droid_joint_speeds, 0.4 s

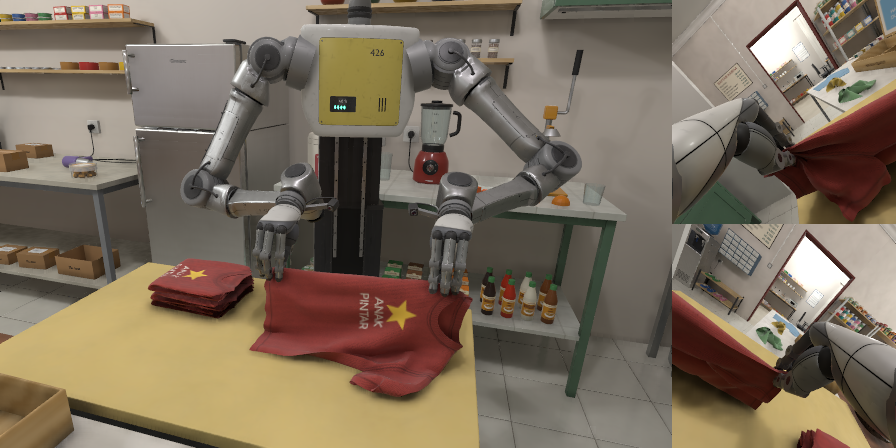R joints 6 31 -53 120 -37 -85 79, 509 -201 125, 38 -14 -91, 86 -31 41, 0, tips 17 41 135, 26 55 136, 5 55 136, -11 51 132. L joints 31 44 -69 109 -25 -49 85, 617 92 147, 47 -16 -87, -82 29 -50, 1, tips 16 -38 135, 26 -55 136, 6 -57 137, -11 -53 132. Torso joints 850. Base. Camera 1266 -140 472, -95 7 -31, 7 100 2

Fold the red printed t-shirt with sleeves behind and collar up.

[-0.10, 0.01, -0.11, -0.19, -0.51, 0.18, 0.28, 1.00, 0.000, 0.000, 0.000, 0.000, 0.000, 0.000, 0.000, 0.000, 0.000, 0.000, 0.000, 0.000, -0.39, -0.16, 0.34, -0.29, -1.03, 0.39, 0.49, 1.00, 0.000, 0.000, 0.000, 0.000, 0.000, 0.000, 0.000, 0.000, 0.000, 0.000, 0.000, 0.000, 0.000, 0.000, 0.000, 0.000]
